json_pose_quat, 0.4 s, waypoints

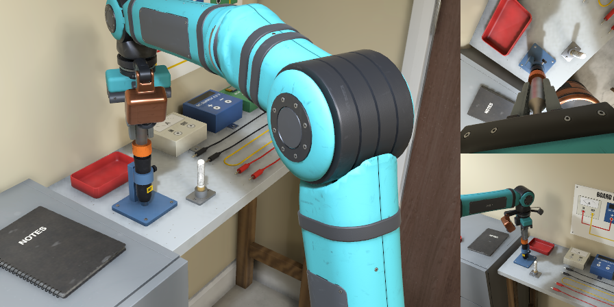R 639 -435 174, 0 0 -100, -77 -63 0, 22. Camera 83 458 723, 33 -80 -50, -92 -40 3
{"arm": {"position": [0.639, -0.435, 0.174], "rotation": [0.002, 0.904, -0.428, 0.001], "gripper": 0.022}}

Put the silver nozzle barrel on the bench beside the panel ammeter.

{"arm": {"position": [0.638, -0.444, 0.264], "rotation": [0.000, 0.894, -0.449, -0.001], "gripper": 0.000}}
